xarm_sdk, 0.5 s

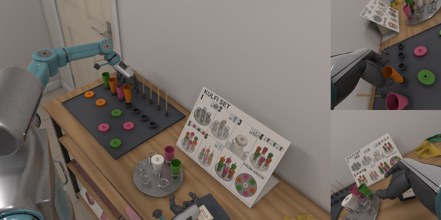R 517 -87 143, 10 93 -34, 99 -11 0, 29, tips 15 16 124, 15 77 125, 6 43 74. L 471 573 131, 1 0 -100, -81 59 0, 35, tips 15 -21 124, 21 -71 126, 4 -71 125. Base. Camera 275 -646 1083, 23 71 -67, 95 -30 1
right.set_servo_cartesian([517.2, -86.7, 143.1, -179.3, -70.1, 83.0])
right.set_gripper_position(259)
right.move_thumb(15.2, 16.0, 124.4)
right.move_index(15.0, 77.0, 125.0)
right.move_middle(6.5, 43.4, 73.7)
left.set_servo_cartesian([471.0, 573.4, 130.7, -179.8, 0.3, -126.3])
left.set_gripper_position(310)
left.move_thumb(15.1, -21.4, 124.2)
left.move_index(21.3, -71.4, 125.7)
left.move_middle(3.8, -71.3, 125.3)
base.move(0.0, 0.0, 0.0)

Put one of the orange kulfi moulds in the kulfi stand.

right.set_servo_cartesian([516.9, -86.8, 142.7, -179.3, -70.1, 83.0])
right.set_gripper_position(258)
right.move_thumb(15.8, 16.6, 124.4)
right.move_index(14.5, 77.4, 125.0)
right.move_middle(6.5, 43.7, 73.5)
left.set_servo_cartesian([474.0, 483.1, 171.8, -179.9, 0.2, -126.3])
left.set_gripper_position(181)
left.move_thumb(15.9, -33.5, 121.8)
left.move_index(20.6, -63.3, 123.8)
left.move_middle(4.0, -66.9, 124.3)
